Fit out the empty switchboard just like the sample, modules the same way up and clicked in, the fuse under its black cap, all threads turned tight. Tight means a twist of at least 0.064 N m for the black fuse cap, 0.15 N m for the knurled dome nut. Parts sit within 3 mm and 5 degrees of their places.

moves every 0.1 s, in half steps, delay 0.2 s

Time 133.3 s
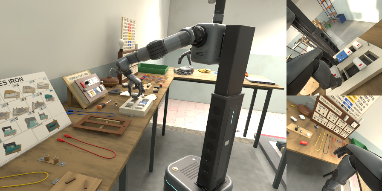C517 R606554721500600500416500555096t517487622i529606623m506607625r482607621e687546656 L493592557502600501404501527040t517484624i526428624m506428624r486457556e519513502

L500514500
L499510501t500481497
hold
hold
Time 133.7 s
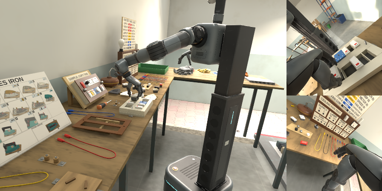C517 R606554721500600500416500555096t517487622i529606623m506607625r482607621e687546656 L492594555503600503404502527040t517484624i526428624m506428624r486457556e520515502

hold
L503502500503502497500
L504504499507502493500
L504504499509502492500
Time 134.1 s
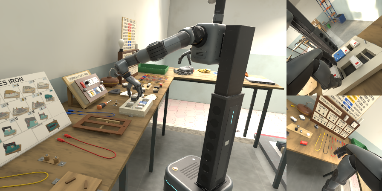C517 R606554721500600500416500555096t517487622i529606623m506607625r482607621e687546656 L492595556503600503404502527040t516484624i526428624m506428624r486457556e520515502

L503502500509502492500
hold
hold
L499500501496498504500
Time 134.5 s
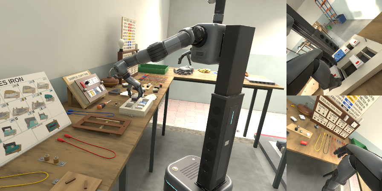C517 R606554721500600500416500555096t517487622i529606623m506607625r482607621e687546656 L493596556509599508404506529040t516484624i526428624m506428624r486457556e520516502

L499498501491496508500t502480497i500508499
L497498500493496507500
hold
hold
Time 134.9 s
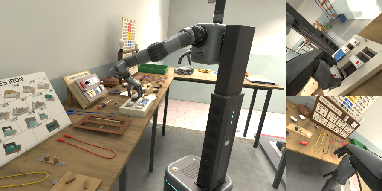C517 R606554721500600500416500555096t517487622i529606623m506607625r482607621e687546656 L493595556506600506404504528040t516484624i526428624m506428625r486457556e520516502

hold
L500506500
L501510501
L501510501
L500512500
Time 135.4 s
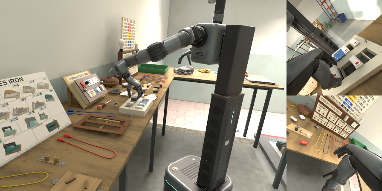C517 R606554721500600500416500555096t517487622i529606623m506607625r482607621e687546656 L492596556505600505404503527040t516484624i526428625m506428624r486457556e520516502

L500512500
hold
hold
L501508501
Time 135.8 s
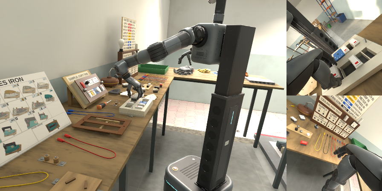C517 R607554721500600500416500555096t517487622i529606623m506607625r482607621e687546656 L492596556504600505404503527040t516484624i526427625m506428624r486457556e520516503

L501504501
L500498500
L500490500
L501488501
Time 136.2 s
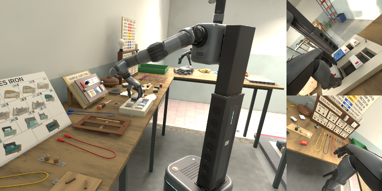C517 R607554721500600500416500555096t517487622i529606623m506607625r482607621e687546656 L492596556504600505404503527040t517484624i526427625m506428624r486457556e520516502

L503490500
L501494499
hold
hold
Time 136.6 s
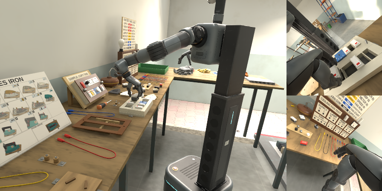C517 R607554721500600500416500555096t517487622i529606623m506607625r482607621e687546656 L492594556505600505404503527040t516484624i526427625m506428624r486457556e520515502

hold
L500502500494500503500
L500506503490500504500
L500506503490502504500
L499506501491502502500
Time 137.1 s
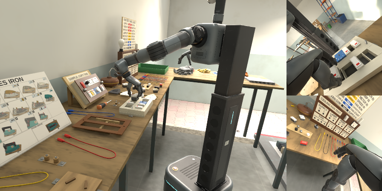C517 R606554721500600500416500555096t517487622i529606623m506607625r482607621e687546656 L492594556504600503404503527040t516484624i526427625m506428624r486457556e520515502

hold
hold
L501500499
L501502499
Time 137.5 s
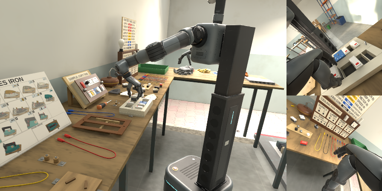C517 R606554721500600500416500555096t517487622i529606623m506607625r482607621e687546656 L492595556502600497404503527040t516484624i526427625m506428624r486457556e518516504

L500508500
L500512500t503481496i500509498
L501510501
L501506501
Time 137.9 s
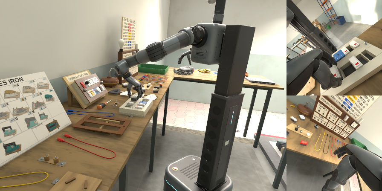C517 R606554721500600500416500555096t517487622i529606623m506607625r482607621e687546656 L492596556502600497404503527040t516484624i526427625m506428624r486457556e519516504

hold
hold
hold
L500506500t500490499i500504499m500505499
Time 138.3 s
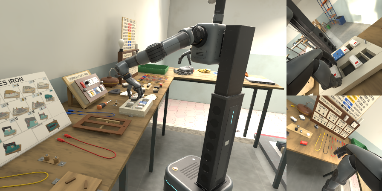C517 R606554721500600500416500555096t517487622i529606623m506607625r482607621e687546656 L492597556502600497404503527040t518484623i526428625m506428624r486457556e519517505

L499510499t499500500i500501500m500501500
L500512500t500501500i500499500m500499500
L500512500t500501500i500498500m500498500
Lt501501500i500497500m500497500
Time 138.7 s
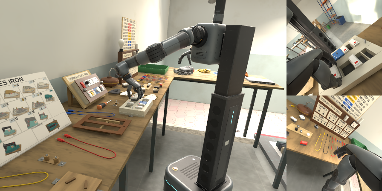C517 R607554721500600500416500555096t517487622i529606623m506607625r482607621e687546656 L492598556502600497404503527042t517485624i526427625m506428625r486457556e519518505

L500500500t500502500i500497500m500497500
L501486499t500508500i501491500m500490500r500501504
L501472499t500513500i501486500m500486500r500501505
L506466497500500497500t500511500i501487500m500486500r500501505e490464493
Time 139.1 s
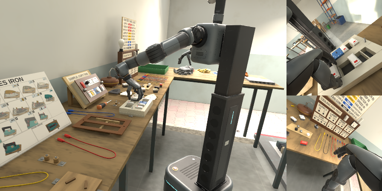C517 R606554721500600500416500555096t517487622i529606623m506607625r482607621e687546656 L492599556502600497404503527047t517487624i526424625m506424625r486457556e519518505

L516470496499500493500t500505500r500501505e486458497
L526480493498500486500r500501505e493470495
L534488490497500481500m500499500r500501504
L533494491498500483500i500499500r500501503
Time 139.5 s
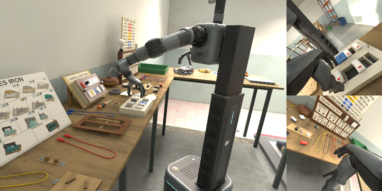C517 R607554721500600500416500555096t517487622i529606623m506607625r482607621e687546656 L495592555506600497404506527072t517498624i528410625m506409625r487459563e517512504

L524500494499498487500e497490500
L513510496e493494507
L504518499e495502507
L503526500t499500500e498514507
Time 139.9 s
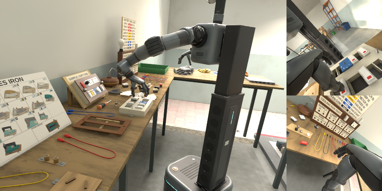C517 R606554721500600500416500555096t517487622i529606623m506607625r482607621e687546656 L501592553517598495405517526072t517498624i528409625m506409625r487460567e517509503

L501532499t498498500e500522508
L501534499
L500528500
L501526499t497500500
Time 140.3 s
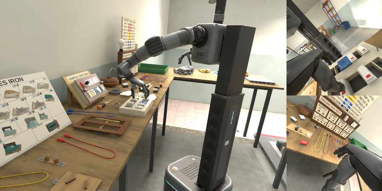C517 R607554721500600500416500555096t517487622i529606623m506607625r482607621e687546656 L501595553514599495405515526072t518498623i528409625m506409625r487460567e516510504

L503526497499502490500
Lt496500501
hold
L502524496t495500501
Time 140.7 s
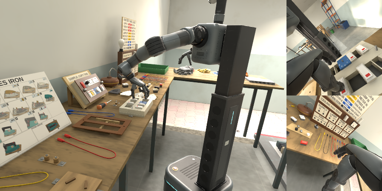C517 R607554721500600500416500555096t517487622i529606623m506607625r482607621e687546656 L501595554513599495405513527071t519497623i528409625m506409625r487460567e516510504

L503514497t495501500
L501500499t495501500
L500470500t495500500
L498440507
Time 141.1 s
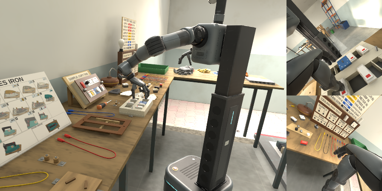C517 R607554721500600500416500555096t517487622i529606623m506607625r482607621e687546656 L502595553513599495405514527072t518498624i528409625m506409625r487460567e516509504

L497434527500496497500t501500500
L495446554500492500500t503500500
L485470587500488503500
L481490615501484504500
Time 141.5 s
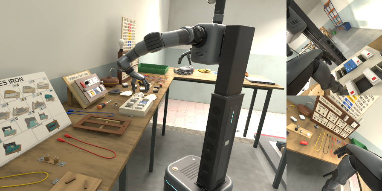C517 R607554721500600500416500555096t517487622i529606623m506607625r482607621e687546656 L501583557516599495405517525072t514498624i528409625m506409625r487460567e515504503

L482498631501482504500
L489500633501480507500
L499500632501480507500
L503500628501480507500
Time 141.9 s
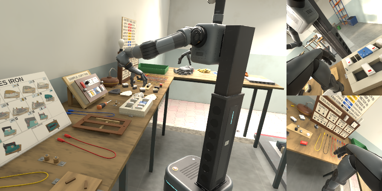C517 R606554721500600500416500555096t517487622i529606623m506607625r482607621e687546656 L497581583514599497402514513072t516498624i528409625m506409625r487460567e510515516

L506500622502480509500
L508502618502480509500
L515502614502480509500
L522502610501480507500
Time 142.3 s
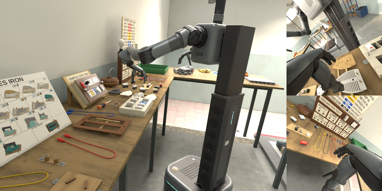C517 R607554721500600500416500555096t517487622i529606623m506607625r482607621e687546656 L498580611509600499400509499072t516498624i528409625m506409625r487460567e507524535

L527504606501480507500
L528510599501480507500e507508564
L529524582501482507500
L526540563501486507500
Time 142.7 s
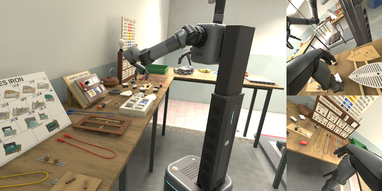C517 R606554721500600500416500555096t517487622i529606623m506607625r482607621e687546656 L502581635504600499401504484072t516498624i528409625m506409625r487460567e508528552

L518550538501490504500
L508552517
L503542503
L500526500
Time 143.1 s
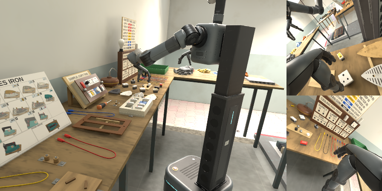C517 R607554721500600500416500555096t517487622i529606623m506607625r482607621e687546656 L507589648501600499403500475072t516498624i528409625m506409625r487460567e510531563

L499512499
hold
hold
L497500497
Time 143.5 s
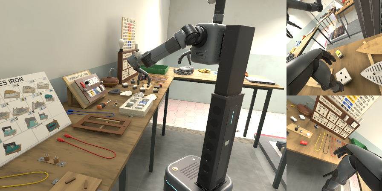C517 R606554721500600500416500555096t517487622i529606623m506607625r482607621e687546656 L507594648500600499403500475072t516498624i528409625m506409625r487460567e512533564

L493500493
L493498490
L495498491501500501500
L496500496
hold
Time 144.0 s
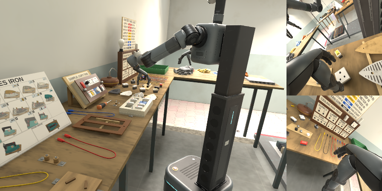C517 R606554721500600500416500555096t517487622i529606623m506607625r482607621e687546656 L506594646500600500403500475072t516498624i528409625m506409625r487460567e512533563

L500500500
hold
Li500503500m500503500
L501506499t500497500i500505500m500505500
L501514499m500505500
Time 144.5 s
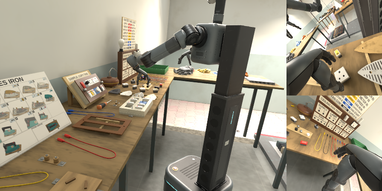C517 R606554721500600500416500555096t517487622i529606623m506607625r482607621e687546656 L506594646500600500403500475072t516498624i528409625m506409625r487460567e512533562

L500526500i500505500m500505500
L500534500t500498500i500505500m500505500
L500538500t500498500i500505500m500505500
L500536500t500497500i500505500m500505500
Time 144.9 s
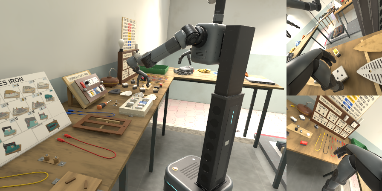C517 R606554721500600500416500555096t517487622i529606623m506607625r482607621e687546656 L506598646500600500403500475064t516495624i527415625m506415625r487460567e512534563

L500524500500500500500i500505500m500505500
L500514500t500497500i500505500m500505500
Lt500497500i500505500m500505500
Lt500497500i500505500m500505500
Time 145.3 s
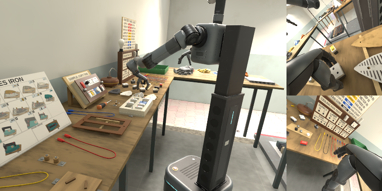C517 R606554721500600500416500555096t517487622i529606623m506607625r482607621e687546656 L506605646500600500403500475055t517493624i526421625m506421625r487460567e514535565

Lt500497500i500505500m500505500
Lt500496500i500505500m500505500
Lt500496500i500505500m500505500
Lt500495500i500505500m500505500
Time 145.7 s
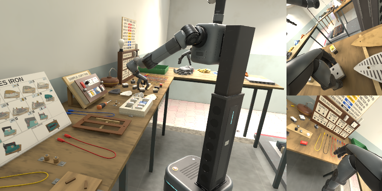C517 R606554721500600500416500555096t517487622i529606623m506607625r482607621e687546656 L506605646500600500403500475046t517489624i526427625m506427625r487460567e514536565

Lt500497499i500501499m500502499
L500498500t501489499i500504499m500504498r500500498
L500488500t501482497i500507498m500507497r500500497
L500470500t501480497i499509498m500508497
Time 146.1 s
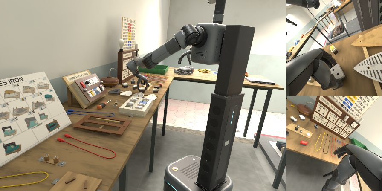C517 R606554721500600500416500555096t517487622i529606623m506607625r482607621e687546656 L506605646500600500403500475042t517488624i526429625m506430625r487460567e514536565

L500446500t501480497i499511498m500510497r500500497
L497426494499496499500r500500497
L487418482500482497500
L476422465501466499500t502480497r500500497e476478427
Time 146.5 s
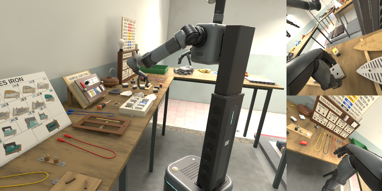C517 R606554721500600500416500555096t517487622i529606623m506607625r482607621e687546656 L506596646500600500403500475040t516486623i526430625m506430624r487460563e513534563

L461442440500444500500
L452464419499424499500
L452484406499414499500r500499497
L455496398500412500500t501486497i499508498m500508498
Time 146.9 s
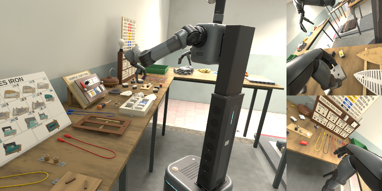C517 R606554721500600500416500555096t517487622i529606623m506607625r482607621e687546656 L499582636500600500417500444038t516485623i526431625m506431624r487460560e509530547

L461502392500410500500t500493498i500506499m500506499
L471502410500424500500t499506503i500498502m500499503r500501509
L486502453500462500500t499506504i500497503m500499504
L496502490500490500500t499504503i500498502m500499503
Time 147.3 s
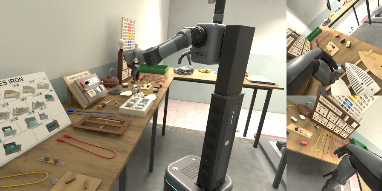C517 R606554721500600500416500555096t517487622i529606623m506607625r482607621e687546656 L490580613501600500470500405004t518464620i524444622m506443621r487459557e515524514

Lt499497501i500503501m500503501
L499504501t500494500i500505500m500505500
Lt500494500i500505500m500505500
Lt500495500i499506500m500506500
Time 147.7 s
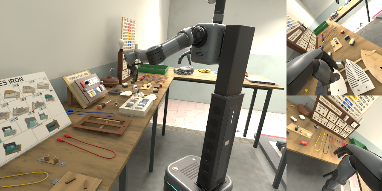C517 R606554721500600500416500555096t517487622i529606623m506607625r482607621e687546656 L489581611501600500480500402010t517468624i525442625m506442625r487460567e519521507

hold
Lt500504501i501494502m500506496
Lt499521503i502474503m500511483
Lt500535502i504458501m500512465
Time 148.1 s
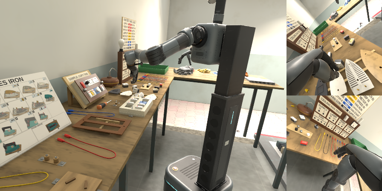C517 R607554721500600500416500555096t517487622i529606623m506607625r482607621e687546656 L489581610501600500480500402000t517463624i524447625m506449625r487460567e519521507

L500498500t501539499i504458498m500504458
Lt501530496i503471495
Lt500520495i501485496
Lm500499496
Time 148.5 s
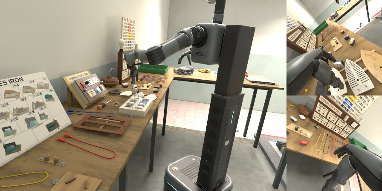C517 R606554721500600500416500555096t517487622i529606623m506607625r482607621e687546656 L489581610501600500480500402050t517498626i528404626m506460585r487460567e518521507

Lm500499497
Lt500502500
L500500503500496497500t500488502i499510502
L500500508499488493500t500482502i498516501
